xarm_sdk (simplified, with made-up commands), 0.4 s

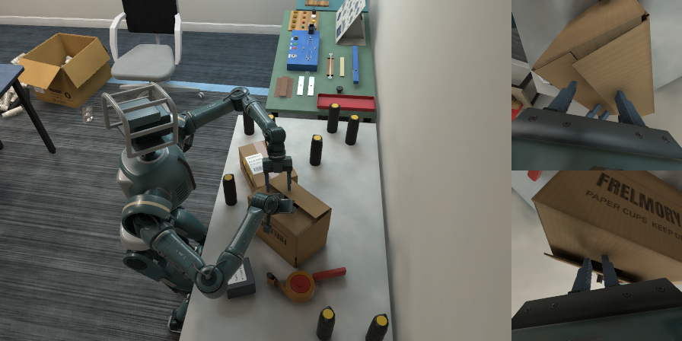R 524 -80 253, 45 46 -77, -89 25 -37, 20. L 482 17 262, 6 -47 -88, 99 10 1, 71. Base. Camera 489 -1031 1496, -6 68 -73, 100 5 -4
right.set_servo_cartesian([523.8, -79.6, 252.9, -154.2, 31.6, -91.7])
right.set_gripper_position(151)
left.set_servo_cartesian([482.0, 16.6, 261.6, 179.4, 28.4, 95.4])
left.set_gripper_position(546)
base.move(0.0, 0.0, 0.0)

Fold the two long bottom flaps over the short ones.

right.set_servo_cartesian([525.3, -78.9, 245.1, -154.4, 31.4, -91.9])
right.set_gripper_position(155)
left.set_servo_cartesian([478.1, 12.3, 235.8, 180.4, 28.4, 95.3])
left.set_gripper_position(540)
